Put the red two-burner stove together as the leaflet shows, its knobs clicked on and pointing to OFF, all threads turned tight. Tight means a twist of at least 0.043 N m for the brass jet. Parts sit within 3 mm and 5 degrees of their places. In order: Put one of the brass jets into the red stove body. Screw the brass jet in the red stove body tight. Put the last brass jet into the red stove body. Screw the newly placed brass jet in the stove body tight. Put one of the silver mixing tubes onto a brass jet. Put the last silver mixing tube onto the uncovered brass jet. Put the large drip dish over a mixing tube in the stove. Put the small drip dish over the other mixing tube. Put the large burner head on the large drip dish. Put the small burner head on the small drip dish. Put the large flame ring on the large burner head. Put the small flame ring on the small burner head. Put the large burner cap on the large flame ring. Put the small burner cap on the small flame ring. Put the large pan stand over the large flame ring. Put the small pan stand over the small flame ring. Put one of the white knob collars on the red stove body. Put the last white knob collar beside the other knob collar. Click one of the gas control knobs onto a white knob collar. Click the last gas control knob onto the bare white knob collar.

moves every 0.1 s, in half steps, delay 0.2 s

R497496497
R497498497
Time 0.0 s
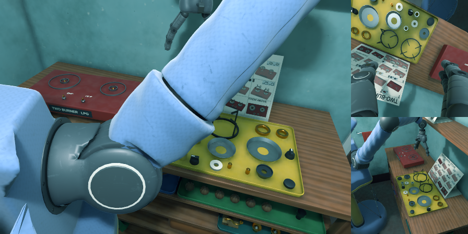C537 R520577466500600501400500496152t500408677i515590678m485590678e564476364

hold
Re507500506
Re509496507
Re510494509
Re510492509
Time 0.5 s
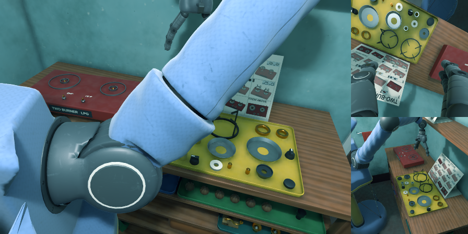C537 R520577466500600501400500496152t500408677i515590678m485590678e564476364

Re513490510
Re513490510
Re513488512
Re515486511
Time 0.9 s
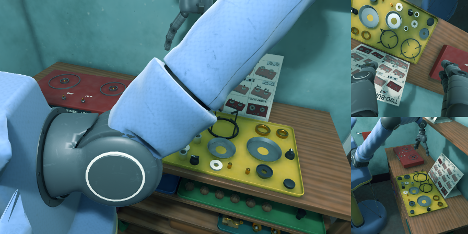C537 R520577466500600501400500496152t500408677i515590678m485590678e566473365

Re516482513
Re517482515
Re517482515
Re516482513
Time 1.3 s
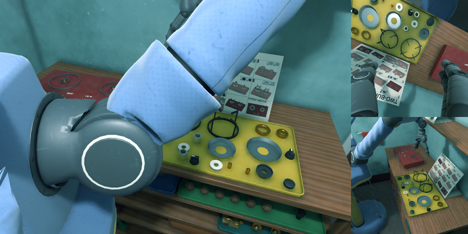C537 R520577466500600500400500496152t500408677i515590678m485590678e568469367

Re514482514
Re514482514
Re514482514
Re515482516
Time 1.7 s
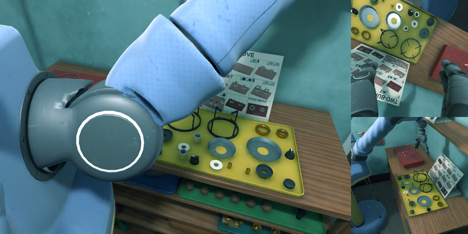C537 R520577466500600500400500496152t500408677i515590678m485590678e570463370

Re515482516
Re513482516
Re512482514
Re512482514
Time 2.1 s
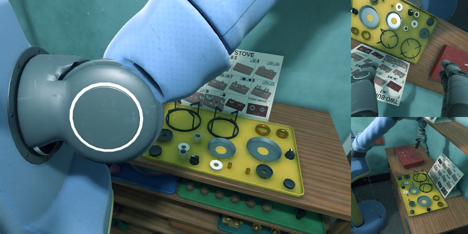C537 R520577466500600501400500496152t500408677i515590678m485590678e572458373

Re512482514
R499496496e512482514
Re510482515
Re510482515
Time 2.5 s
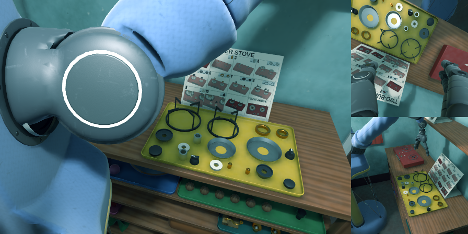C537 R520577466500600501400500496152t500408677i515590678m485590678e574453377

R497496497e511482517
Re510486513
Re508490510
Re507494508
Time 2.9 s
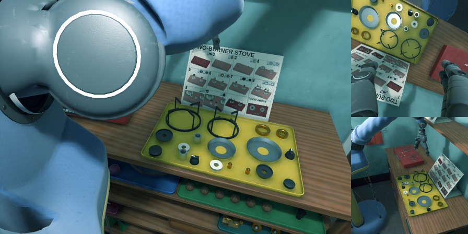C537 R520577466500600500400500496152t500408677i515590678m485590678e575448380

hold
Re504498505
hold
R497492499
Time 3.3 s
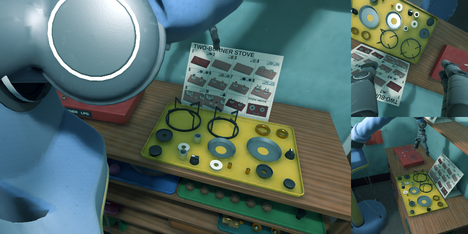C537 R520577466500600501400500496152t500408677i515590678m485590678e576445382

hold
hold
hold
B500501499
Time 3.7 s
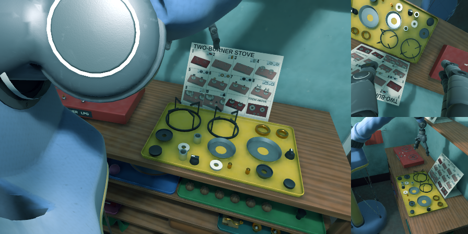C537 R520577466500600501400500496152t500408677i515590678m485590678e576445382

B499507493
B497519481
R493494494 B494532467
B493543455
B492552446
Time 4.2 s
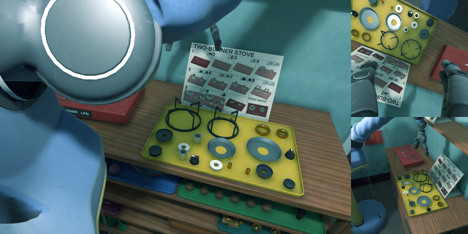C537 R522578463500600500400500499152t500408677i515590678m485590678e574444377

B492558440
B492561437
B492560438
B492555443
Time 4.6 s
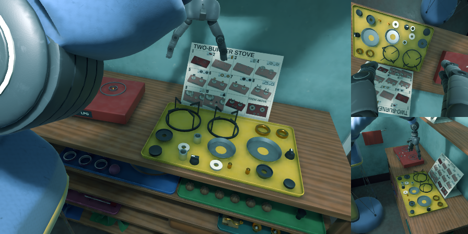C537 R522576441500600501401500514152t500408677i515590678m485590678e561444348

B492548449
B493539459
B495526473
B498512487
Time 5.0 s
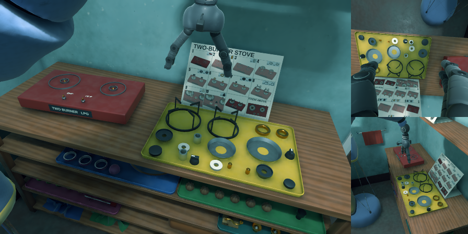C537 R521577418500600501405500531152t500408677i515590678m485590678e544445320

hold
hold
hold
hold
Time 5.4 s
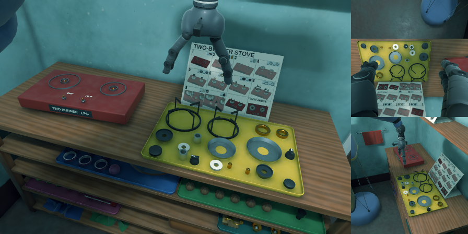C537 R520577411500600501407500536152t500408677i515590678m485590678e538445311

R497518489t500502500i500498500m500498500
R507550482t500511500i500489500m500489500
R517580472t500512500i500488500m500488500
R523600463t500510499i500490499m500490499
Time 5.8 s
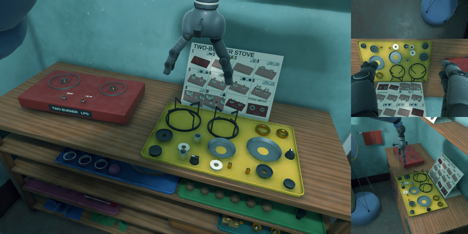C537 R520579410501600501407500536152t500409677i515590678m485590678e538445311

R524606459t500508499i500490499m500490499
R524606456t500506500i500489500m500489500
R523604455t500506500i500488500m500488500
R525606452t500507500i500488500m500488500
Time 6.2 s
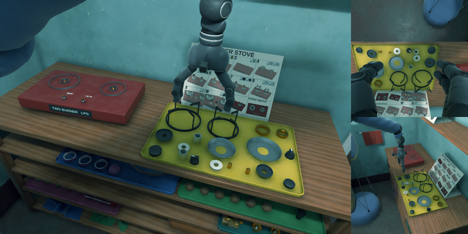C537 R526600403500600500407500536129t500423677i515574678m485574678e545456311

R531602449t500507500i500488500m500488500
R534600446t500508500i500488500m500488500
R537594438t500508500i500488500m500488500
R541584431t500509500i500488500m500488500
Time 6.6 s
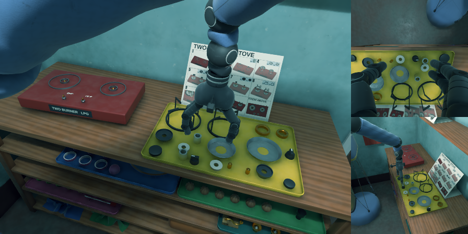C537 R532623393500600500407500536105t500432677i515559678m485559678e552470309

R551568421t500509500i500488500m500488500e525570418
R555550414t500510500i500488500m500488500e520566398
R548522421t500509500i500488500m500488500e508546404
R540500435t500511500i500488500m500488500e500524418
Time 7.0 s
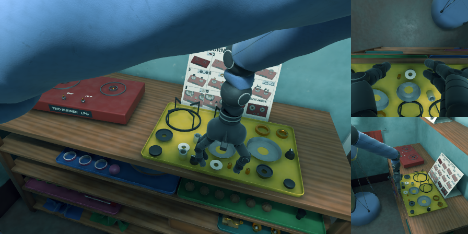C537 R542643378500600500407500536080t500442677i515545678m485545678e557484297

R535490442t500512500i500488500m500488500e491488449
R535484442t500512500i500488500m500488500e482444482
R537474441t500512500i500489500m500489500e473410504
R538466439t500512500i500495500m500495500e469404511
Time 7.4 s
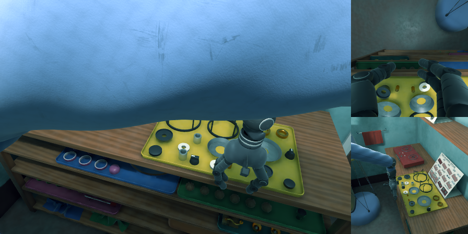C537 R552646362500600501407500536052t500455677i515530678m485530678e557489279

R534466446500502500500t500513500i500496500m500496500e475432497
R527470453t500513500
R520478466t500503499i500496499m500496499
R513484479t500508496i500491497m500491497
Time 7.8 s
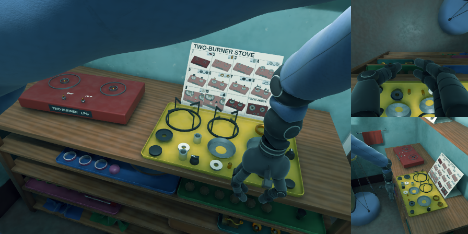C537 R560640350501600500407500536028t500471677i515521678m485521678e551470279

R506490489t500504499i500498499m500498499
R501492493t500509498i500496499m500496499
R499494496t500511497i500494498m500494498
Rt500496502i500504502m500504502
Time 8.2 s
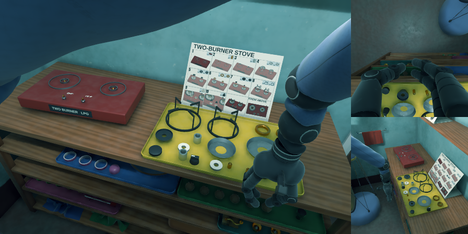C537 R564637345500600501407500537012t500480674i515514676m485514676e548466276

Rt500494503
Rt500493503
hold
hold
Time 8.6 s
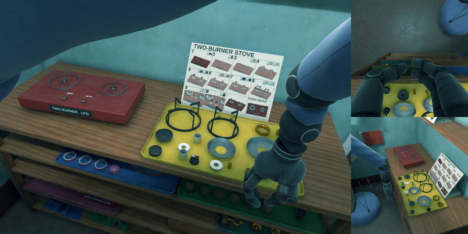C537 R564637345501600500407500537012t500482676i515516678m485516678e548465276

R496496499i500501500m500501500
R494494497
hold
hold
hold
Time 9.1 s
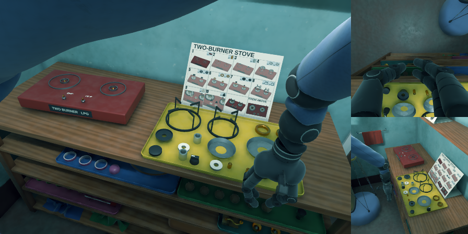C537 R564637344501600500407500537017t500480676i515519678m485519678e548465276

hold
R497496497e506522483
Re510538465
Re511546460
Re511548463
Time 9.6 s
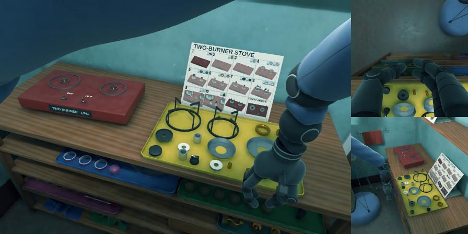C537 R564637344500600500407500537017t500480676i515519678m485519678e548466274

Re510546465
Re510548467
Re508548469
Re508548472
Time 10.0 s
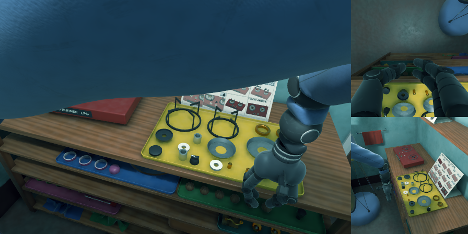C537 R564637344500600501407500537017t500480676i515519678m485519678e550474265

Re507546473
Re507546476
R497498500e507548476
Re506546477
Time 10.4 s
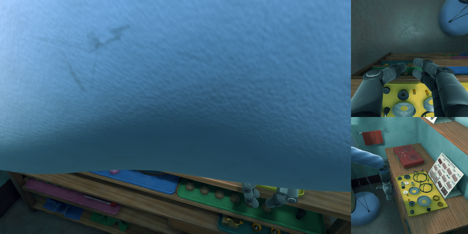C537 R564637344500600501407500537017t500480676i515519678m485519678e551482259

Re504542479
Re504540484
Re504540484
Re503538483
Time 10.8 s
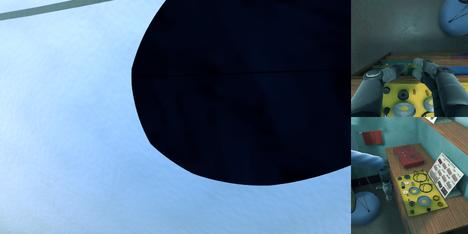C537 R564637344500600501407500537017t500480676i515519678m485519678e552490253

Re503536489
Re503536489
Re501532487
Re501530490
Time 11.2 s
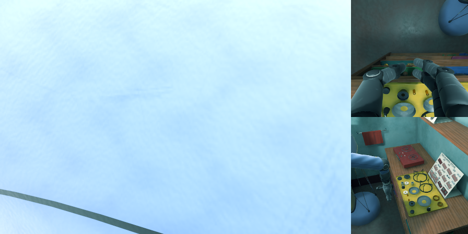C537 R564637344500600500407500537017t500480676i515519678m485519678e552497250

Re501526493
Re501526493
R497498500
Re501524496
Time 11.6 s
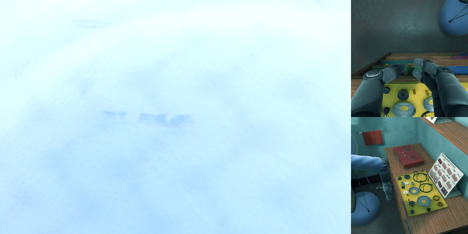C537 R564637344500600500407500537017t500480676i515519678m485519678e552502247

hold
Re500522492
hold
Re501520499
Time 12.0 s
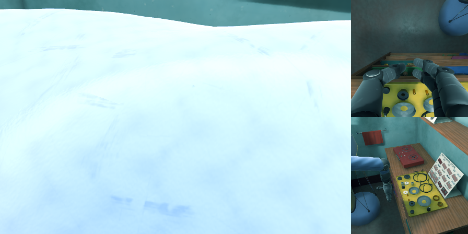C537 R564637344500600500407500537017t500480676i515519678m485519678e552506246

Re501520499
Re500520494
hold
Re500514497
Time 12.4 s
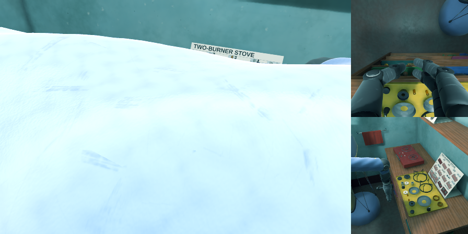C537 R564637344500600500407500537017t500480676i515519678m485519678e552510244

hold
Re500516497
hold
hold
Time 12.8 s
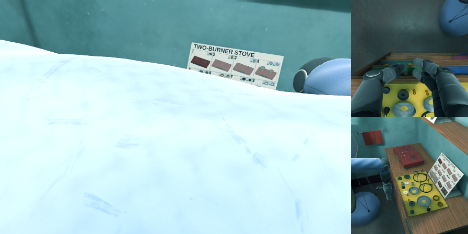C537 R564637344500600500407500537017t500480676i515519678m485519678e552513244

hold
hold
R500516517500484500500
R504536538500466500500
R509550557500452500500
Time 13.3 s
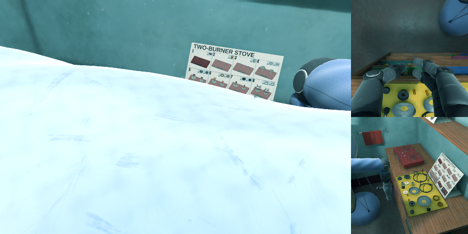C537 R564637345500600500406500535017t500480676i515519678m485519678e552514243

R511552568501442499500
R509542574501436499500
R510528575500434497500
R510512575500436497500
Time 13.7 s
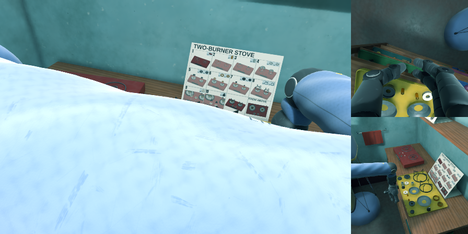C537 R566648357499600500400499498017t500480676i515519678m485519678e556526254

R510500575501436499500e511546565
R509494574501436499500
R510488572501438496500
R509490565500444497500e506526559
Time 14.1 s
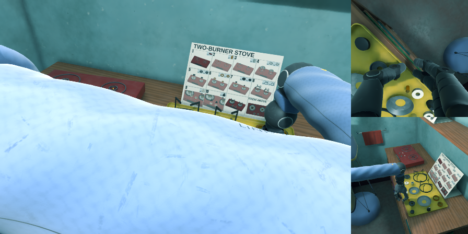C537 R569651374499600500413499451017t500480676i515519678m485519678e559539268

R507488555501452499500e507506558
R504490538501464499500e506494540
R503492525501476499500e504492530
R500494514501486499500e503492520
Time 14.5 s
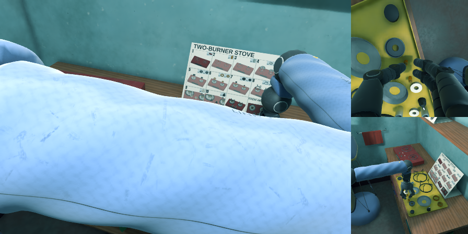C537 R571650387500600500439500421017t500480676i515519678m485519678e561544281

R499496510501492499500e501498513
Re500500508
hold
R499496499500500500500
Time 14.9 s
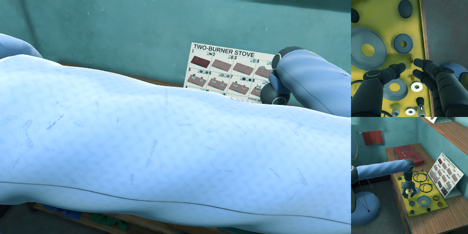C537 R572649391500600500448500415017t500480676i515519678m485519678e561542285

hold
hold
R499516496
R500536494
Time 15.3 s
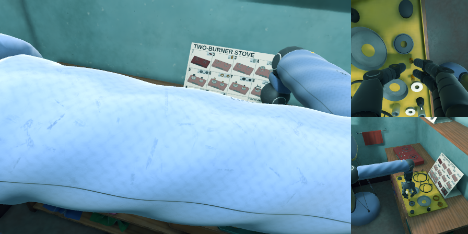C537 R572649391500600500448500415017t500480676i515519678m485519678e561542286

R501538496
R499530499
R497514500
hold
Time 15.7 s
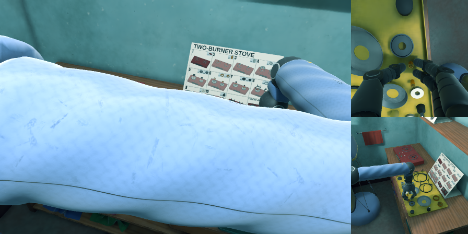C537 R572657390500600500448500415017t500480676i515519678m485519678e561544286

R497496497
hold
Rt500504500i500495500m500495500
Rt500505500i500494500m500494500
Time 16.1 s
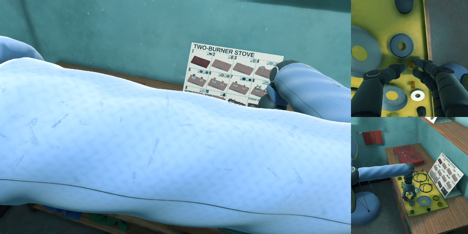C537 R572658390500600500448500415017t500480676i515519678m485519678e561544286

Rt500505500i500494500m500494500
Rt500505500i500494500m500494500
Rt500505500i500494500m500494500
Rt500505500i500494500m500494500
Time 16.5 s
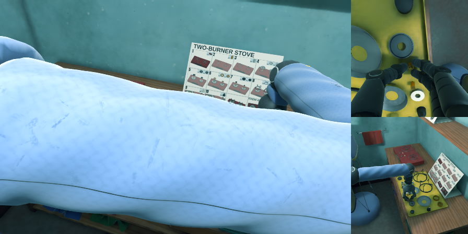C537 R572658390500600500448500415006t500485676i515513678m485513678e561544286

Rt500501499i500498499m500498499
Rt500503498i500497498m500497498
Ri500498498
Rt500505499i500497499m500497499
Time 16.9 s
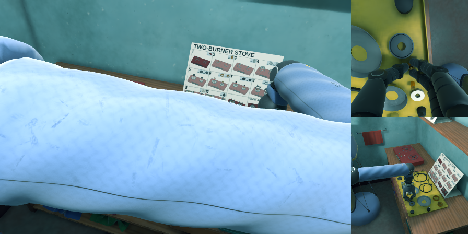C537 R572658390500600500448500415000t500487677i515509679m485510679e561544286

hold
R497492500
R497478500
R499462499
